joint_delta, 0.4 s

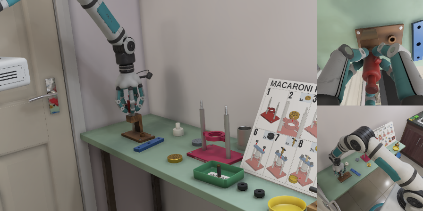R joints -2 59 83 0 37 165, 665 21 117, 1 0 -100, -95 -30 0, 30, tips 0 -18 147, 20 -7 146, 15 21 146, -14 20 146, -19 -6 146. Torso joints 869. Camera -461 -1169 542, 71 66 -25, 66 -75 -9

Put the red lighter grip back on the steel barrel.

R500501501499501027520t500487499i509498500m504507500r494507500l489496500
